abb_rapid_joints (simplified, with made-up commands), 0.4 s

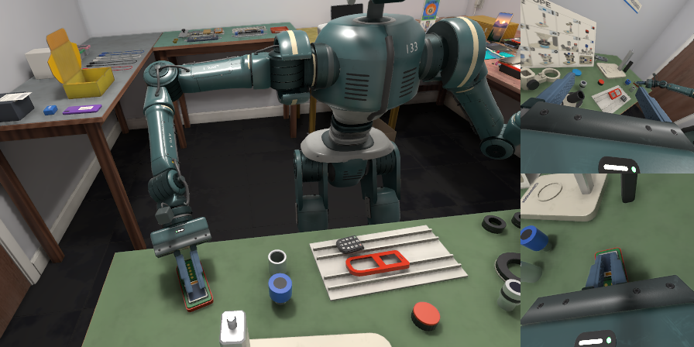R joints 91 95 -118 101 -64 14 -37, 466 -477 32, 75 23 -62, 29 -96 0, 13. L joints 10 32 39 140 -86 84 3, 364 250 291, 67 -72 -19, -67 -69 25, 110. Torso joints 431. Base. Camera 871 -359 567, -82 5 -58, 10 99 -5
T_ROB_R: MoveAbsJ [90.7,94.7,-117.7,100.8,-63.7,14.0,-37.1], v10, fine, tool0;
T_ROB_R: g_MoveTo 13.2;
T_ROB_L: MoveAbsJ [9.5,32.0,38.6,140.1,-85.8,83.8,2.7], v10, fine, tool0;
T_ROB_L: g_MoveTo 110.0;
Set_torso [431.0];
Set_base [0.0,0.0,0.0];

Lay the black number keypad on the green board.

T_ROB_R: MoveAbsJ [92.8,97.6,-112.7,104.0,-70.8,22.2,-30.4], v100, fine, tool0;
T_ROB_R: g_MoveTo 44.3;
T_ROB_L: MoveAbsJ [9.7,32.2,38.5,140.1,-85.8,83.8,2.9], v10, fine, tool0;
